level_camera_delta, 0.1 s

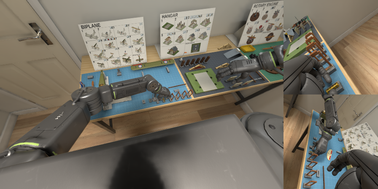R 383 379 275, 0 100 0, -95 0 30, 50, tips 13 8 104, 20 70 105, 5 70 105, -8 34 55, -18 33 50. L 143 609 287, 4 99 -14, -97 0 -22, 6, tips 14 -26 90, 15 -53 91, 5 -37 62, -8 -33 56, -18 -33 50. Base. Head -12 62. Camera 1424, 0 88 47, 100 0 0

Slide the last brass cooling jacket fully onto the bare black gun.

R500500500500500500501t500500500i500500500m500500500r500500499l500500500 L501504499500500500501t500500500i500500500m500500500r500500500l500500500 B500500500
